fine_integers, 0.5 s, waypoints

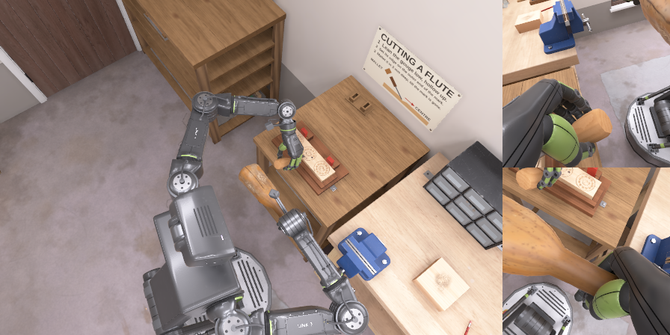R 307 39 1052, -44 11 -89, 88 23 -41, 0, tips 13 52 118, 20 40 121, 5 35 118, -11 44 118, -28 47 109. L 424 277 982, -41 -11 -91, -33 94 3, 32, tips 4 -21 123, 21 -67 125, 4 -69 125, -12 -68 122, -28 -66 109. Base. Camera 107 -254 2278, 14 39 -91, 93 -37 -2
30680,3868,105154,-16993,-20984,2816,0,1286,5177,11771,2013,3974,12092,527,3495,11754,-1084,4395,11820,-2784,4713,10856,42357,27733,98250,4643,-26647,567,3154,439,-2128,12338,2140,-6704,12486,392,-6860,12533,-1186,-6823,12208,-2779,-6582,10925,0,0,0

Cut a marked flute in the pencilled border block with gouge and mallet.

30419,3757,105554,-16994,-20825,2518,0,1592,7771,10271,1713,1974,10791,467,3469,11781,-1128,4346,11851,-2795,4689,10793,42097,27623,98450,4561,-26713,534,1583,1636,-6428,10638,2040,-4703,11786,408,-5576,12011,-1251,-5996,12006,-2772,-6570,10923,-1,-11,-1
